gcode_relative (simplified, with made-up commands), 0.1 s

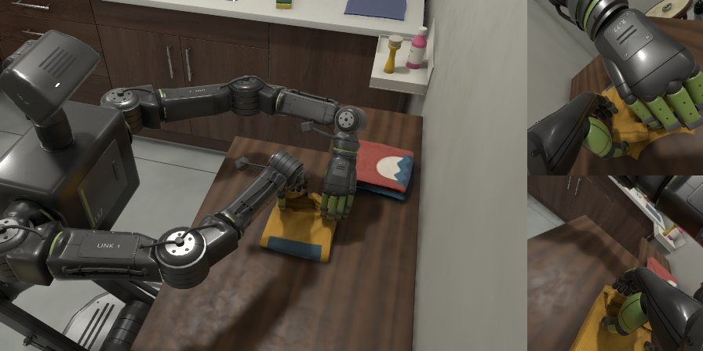R 466 213 44, 0 0 -100, 0 100 0, 57, tips 15 11 124, 21 83 125, 4 83 125, -12 83 122, -27 85 109. L 579 213 45, -1 0 -100, 0 100 0, 57, tips 15 -11 125, 21 -83 126, 4 -82 125, -12 -83 121, -28 -85 110. Base. Camera 624 -614 933, -18 70 -70, 97 26 1

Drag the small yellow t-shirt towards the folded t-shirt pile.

T1 G91 G1 X-0.8 Y0.3 Z0.5 A0.0 B0.0 C0.0 S56.5
